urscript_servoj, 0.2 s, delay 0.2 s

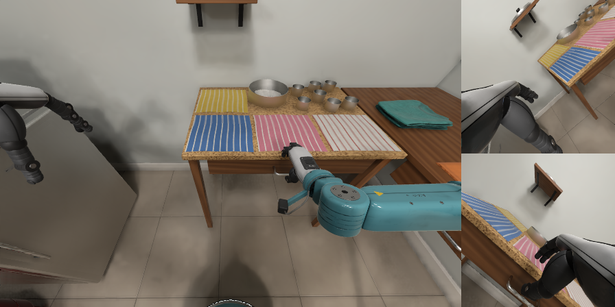R joints 86 53 -97 140 -3 -87 94, 528 -172 818, 49 1 -87, 87 1 49, 57, tips 15 11 124, 21 82 125, 4 83 125. L joints 90 70 -29 140 87 -108 60, 416 289 1007, 0 0 -100, -100 0 0, 96, tips 15 12 123, 21 -106 124, 4 -106 125. Torso joints 152. Base. Head 0 47. Camera 220 0 1202, 68 0 -73, 0 -100 0
servoj([1.5000, 0.9259, -1.6936, 2.4463, -0.0469, -1.5106, 1.6448]) # right
rq_move(104) # right
set_thumb([0.015, 0.011, 0.124]) # right
set_index([0.021, 0.082, 0.125]) # right
set_middle([0.004, 0.083, 0.125]) # right
servoj([1.5766, 1.2256, -0.5054, 2.4412, 1.5177, -1.8871, 1.0521]) # left
rq_move(0) # left
set_thumb([0.015, 0.012, 0.123]) # left
set_index([0.021, -0.106, 0.124]) # left
set_middle([0.004, -0.106, 0.125]) # left
set_torso([0.152])
set_base([0.000, 0.000, 0.0000])
set_head([0.0004, 0.8192])

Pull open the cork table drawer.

servoj([1.3774, 0.9762, -1.7788, 2.3624, -0.3733, -1.4214, 1.7473]) # right
rq_move(139) # right
set_thumb([0.015, 0.017, 0.124]) # right
set_index([0.021, 0.074, 0.125]) # right
set_middle([0.004, 0.075, 0.125]) # right
servoj([1.5743, 1.2262, -0.5063, 2.4417, 1.5158, -1.8857, 1.0517]) # left
set_head([0.0004, 0.8222])
